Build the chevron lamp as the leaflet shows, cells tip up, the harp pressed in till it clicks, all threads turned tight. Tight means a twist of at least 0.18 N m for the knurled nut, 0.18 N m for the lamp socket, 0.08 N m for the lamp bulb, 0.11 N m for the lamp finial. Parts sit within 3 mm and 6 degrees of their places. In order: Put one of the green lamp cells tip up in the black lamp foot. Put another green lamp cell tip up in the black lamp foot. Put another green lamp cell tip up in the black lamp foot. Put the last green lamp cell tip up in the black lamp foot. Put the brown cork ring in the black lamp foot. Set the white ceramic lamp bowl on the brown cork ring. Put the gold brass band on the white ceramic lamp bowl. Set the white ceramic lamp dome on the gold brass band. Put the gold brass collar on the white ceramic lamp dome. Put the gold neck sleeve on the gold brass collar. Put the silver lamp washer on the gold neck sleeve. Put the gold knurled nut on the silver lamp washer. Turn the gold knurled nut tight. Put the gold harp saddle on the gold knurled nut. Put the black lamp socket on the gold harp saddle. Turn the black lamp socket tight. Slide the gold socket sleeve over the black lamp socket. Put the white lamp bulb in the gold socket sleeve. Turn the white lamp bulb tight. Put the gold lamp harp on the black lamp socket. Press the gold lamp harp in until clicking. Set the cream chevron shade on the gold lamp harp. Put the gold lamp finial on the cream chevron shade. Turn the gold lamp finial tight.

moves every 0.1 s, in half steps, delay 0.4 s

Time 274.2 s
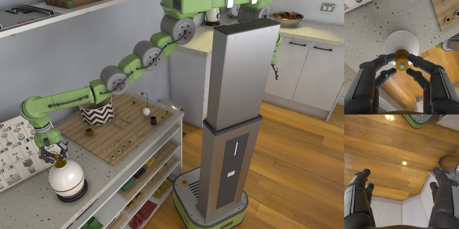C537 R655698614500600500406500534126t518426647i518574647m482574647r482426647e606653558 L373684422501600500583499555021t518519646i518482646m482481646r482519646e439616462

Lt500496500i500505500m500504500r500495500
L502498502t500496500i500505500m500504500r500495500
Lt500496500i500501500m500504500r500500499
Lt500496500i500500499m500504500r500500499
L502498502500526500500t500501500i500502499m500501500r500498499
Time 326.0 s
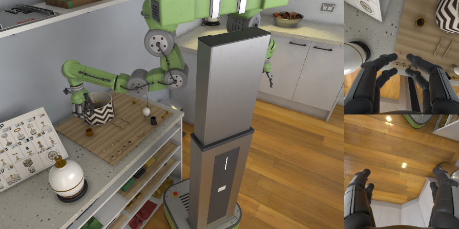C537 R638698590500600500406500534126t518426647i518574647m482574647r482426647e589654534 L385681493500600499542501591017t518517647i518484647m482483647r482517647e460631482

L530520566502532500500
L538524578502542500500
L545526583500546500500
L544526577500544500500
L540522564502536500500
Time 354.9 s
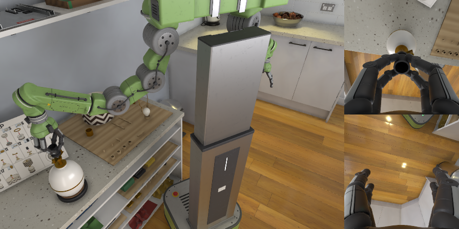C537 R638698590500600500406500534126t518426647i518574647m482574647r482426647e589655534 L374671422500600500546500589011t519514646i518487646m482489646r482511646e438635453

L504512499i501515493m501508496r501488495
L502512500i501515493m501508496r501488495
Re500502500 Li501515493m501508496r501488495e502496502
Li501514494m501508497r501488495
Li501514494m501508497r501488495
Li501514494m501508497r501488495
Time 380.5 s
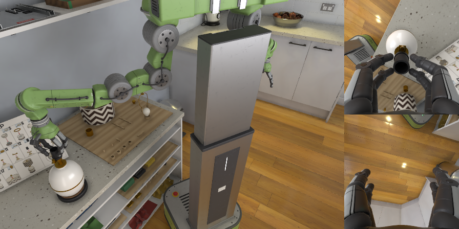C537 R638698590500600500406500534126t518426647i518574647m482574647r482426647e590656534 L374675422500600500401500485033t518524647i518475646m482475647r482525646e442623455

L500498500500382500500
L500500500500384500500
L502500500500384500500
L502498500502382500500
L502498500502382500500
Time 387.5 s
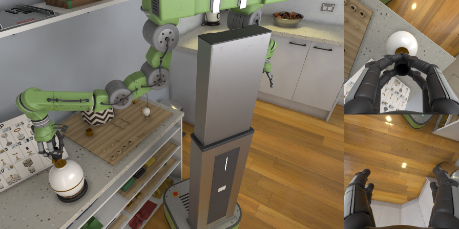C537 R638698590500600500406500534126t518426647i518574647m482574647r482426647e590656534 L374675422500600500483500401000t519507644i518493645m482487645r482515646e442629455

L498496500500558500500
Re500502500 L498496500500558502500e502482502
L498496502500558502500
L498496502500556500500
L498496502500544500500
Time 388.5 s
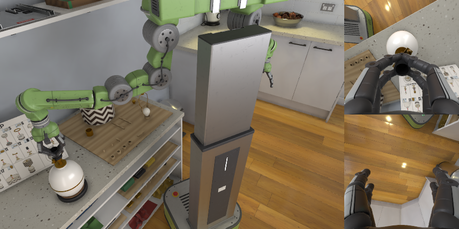C537 R638698589500600500406500534126t518426647i518574647m482574647r482426647e590656534 L374675421500600500410500457000t519507644i518493645m482487645r482515646e442623455

L499496504500530502500
L499496504500544500500
L499496504500542500500
L499496504500530500500
L499496504500522500500
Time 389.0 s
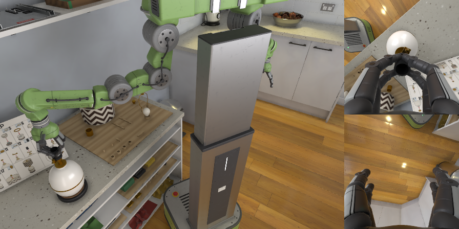C537 R638698589500600500406500534126t518426647i518574647m482574647r482426647e590656534 L374675421500600500403500476000t519507644i518493645m482487645r482515646e443623455

L499496504500518500500
L499496504500518500500
L499496504500520502500
L499496506500532502500
L501496506500546500500
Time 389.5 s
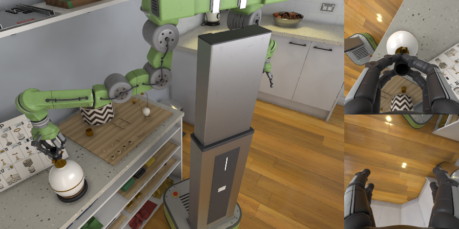C537 R638698589500600500406500534126t518426647i518574647m482574647r482426647e590656534 L374675421500600500400500504000t519507644i518493645m482487645r482515646e442621455

L499496506500554500500
L501496506500556500500
L501494506500558500500
L501496506500558500500
L501494506500558502500
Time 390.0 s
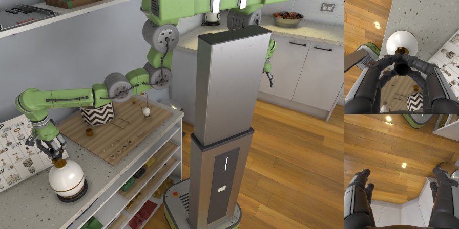C537 R638698589500600500406500534126t518426647i518574647m482574647r482426647e590656534 L374675421500600500407500537000t519507644i518493645m482487645r482515646e442620455

L502498502500496500500
hold
hold
hold
hold
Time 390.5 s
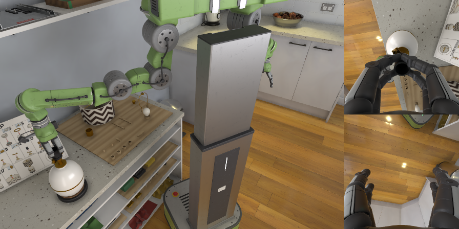C537 R638698589500600500406500534126t518426647i518574647m482574647r482426647e590656534 L374675421500600500426500568000t520506644i518493644m482488645r482515646e442618455

L503494506500512502500
L503492508500526502500
L503492508500530502500
L503492508500526500500
L503492508500520500500
L503492508500514500500
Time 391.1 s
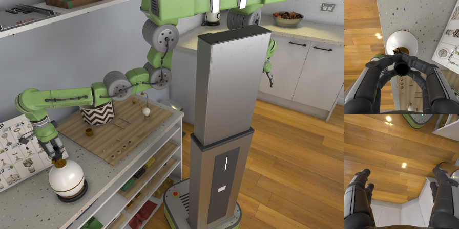C537 R638698589500600500406500534126t518426647i518574647m482574647r482426647e590656534 L374675421500600500426500567000t520506644i518493645m482488645r482515646e443618455

L503492508500508502500
L503494506
L505494503500502500500
hold
hold
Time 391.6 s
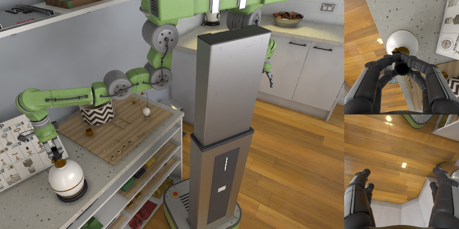C537 R638698589500600500406500534126t518426647i518574647m482574647r482426647e590656534 L373675422500600500439500579000t520505643i518492645m482490645r482515646e443618456

L504496501
hold
L504496501
hold
L504498499
hold
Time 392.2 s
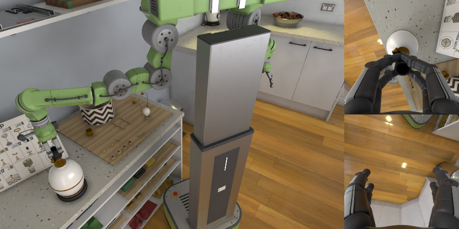C537 R638698589500600500406500534126t518426647i518574647m482574647r482426647e590656534 L373675422500600500440500580000t520505643i518492645m482490645r482515646e443618456

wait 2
Lt499495497i500515493
Lt499498499i500511495m500511495r500484494
Lt499507501i500499499m500499499r500495497
Lt498517503i500486502m500488502r500506500
Lt498519503i500483502m500485502r500509501
L502498502t498520504i500481502m500484502r500509501
Li500491501m500492501
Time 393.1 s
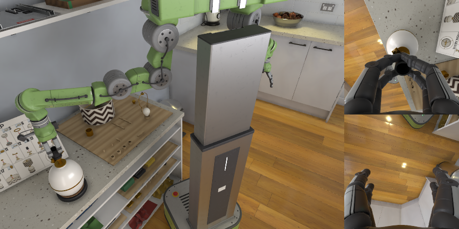C537 R638698590500600500406500534126t518426647i518574647m482574647r482426647e590656534 L373675422500600500440500580000t521506643i518492645m482490645r482516646e442618455

Lt499502500i500497500m500497500r500502500
hold
Lt500498500i500501500
L502498500
hold
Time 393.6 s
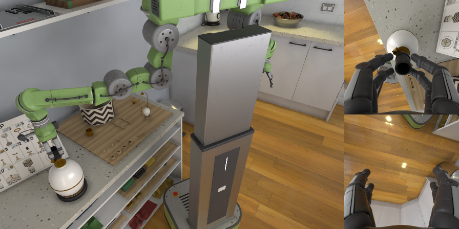C537 R638698590500600500406500534126t518426647i518574647m482574647r482426647e590656534 L373675422500600500440500580038t518528647i518474647m482474647r482526647e442618455

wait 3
L502470502
L504446509500502500500t500502500i500497500m500498500r500502500
L500448536500508500500t500503500m500497500r500503500
L499470563500512500500i500497500
L498486569500514500500
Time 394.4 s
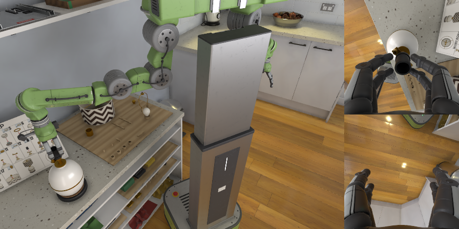C537 R638698590500600500406500534126t518426647i518574647m482574647r482426647e590656534 L374673422500600500440500580035t518526647i518475647m482474646r482526647e443617456

L500496565502516500500
L498508567502520500500
L497520572500522500500
L498526565500522500500
L496528560502520500500
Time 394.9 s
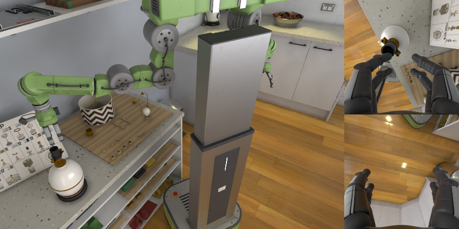C537 R638698590500600500406500534126t518426647i518574647m482574647r482426647e590656534 L373666436499600500449500586041t518529647i518471647m482471647r482529647e445615462

L497542572502526500500
L496556588500534500500
L496568604500540500500
L494574611500542500500
L494578611502544502500
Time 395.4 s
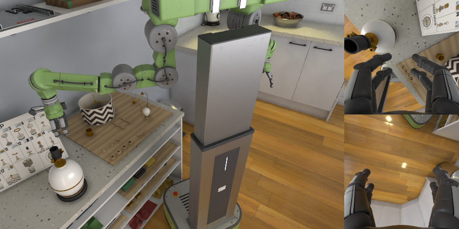C537 R638698590500600500406500534126t518426647i518574647m482574647r482426647e590656534 L372673454500600500468500595041t518529647i518471647m482471647r482529647e447619469

L495580611502544502500
L495584609502542502500
L495586607502538502500
L494588603502534502500
L494588601502532502500
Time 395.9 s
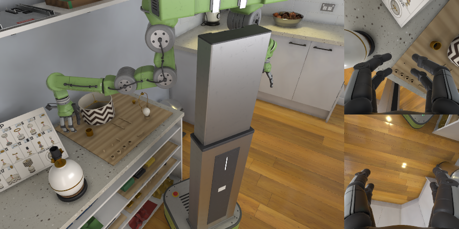C537 R638698590500600500406500534126t518426647i518574647m482574647r482426647e590656534 L370693483500600499506501600041t518529647i518471647m482471647r482529647e447627479

L494584592502526502500
L496574580503520504500
L496556560503514504500
L499538541503508504500
L500518520
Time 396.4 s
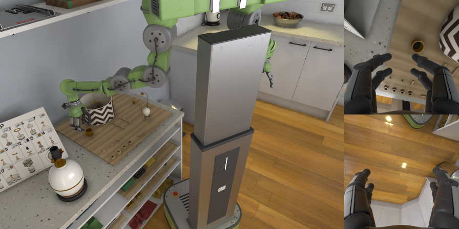C537 R638698590500600500406500534126t518426647i518574647m482574647r482426647e590656534 L368716510501600499535500594041t518529647i518471647m482471647r482529647e439632490

hold
hold
hold
L499508496500500500500
L499516496
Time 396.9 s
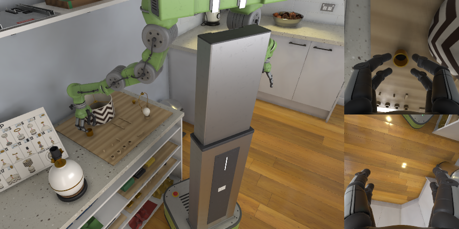C537 R638698590500600500406500534126t518426647i518574647m482574647r482426647e590656534 L368725520500600500542500591041t518529647i518471647m482471647r482529647e435633495

L499524496
L502528498
L502526498
L502520498
L502510498
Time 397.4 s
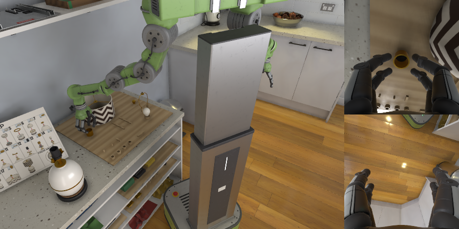C537 R638698590500600500406500534126t518426647i518574647m482574647r482426647e590656534 L368728519500600500542500591041t518529647i518471647m482471647r482529647e433633496

L502502500
hold
Lt500493500i500506500m500505500r500494500
Lt500489500i500511500m500511500r500489500
Lt500496499i500505499m500505499r500495499
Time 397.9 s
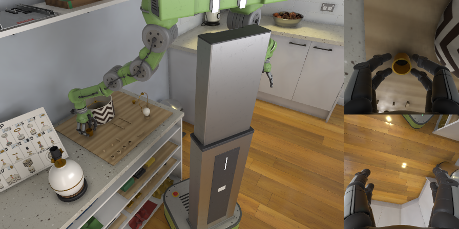C537 R638698590500600500406500534126t518426647i518574647m482574647r482426647e590656534 L368733519500600500542500591041t518529647i518471647m482471647r482529647e431633496

Lt500493497i500510497m500511497r500489497
Lt500497500i500503500m500503500r500496500
Lt500498500i500502500m500501500r500498500
Lt500496499i500506499m500505499r500494499
L502500498t500492497i500512496m500511496r500489496
Lm500512496
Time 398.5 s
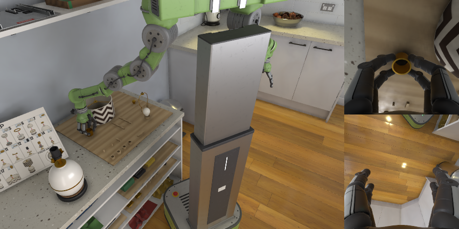C537 R638698590500600500406500534126t518426647i518574647m482574647r482426647e590656534 L368733519500600500542500591022t518519646i518481646m482481645r482519646e432633496

Lm500510496
hold
Lm500509497
hold
L501486494
L501464484500498500500e524514486
L503440461500490500500
L504422432500480500500
L506410409500472500500
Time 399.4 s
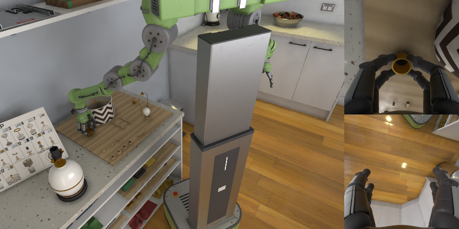C537 R638698590500600500406500534126t518426647i518574647m482574647r482426647e590656534 L368733519500600500542500591020t519518646i518482646m482482645r482518646e432633496

L506406399500464498500
L506408397500458498500
L504410396498452498500
L505410393497448496500
L505410393499446496500
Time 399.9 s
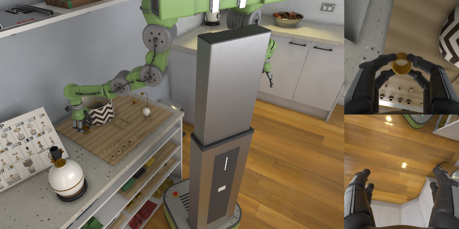C537 R638698590500600500406500534126t518426647i518574647m482574647r482426647e590656534 L369715504499600501527500596020t519518646i518482646m482482645r482518646e444635486

L505412391500444498500
L506414389500442498500
L506414387500442498500
Re500502500 L506416387498442498500e487452462
L506418387498444498500
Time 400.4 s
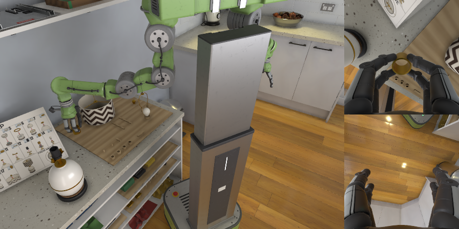C537 R638698590500600500406500534126t518426647i518574647m482574647r482426647e590656534 L370691477499600501483499599020t519518646i518482646m482482645r482518646e448630476

L506422387500448498500
L506434395500454498500
L504448410498464498500
L505468426498472498500
L504482434500478498500
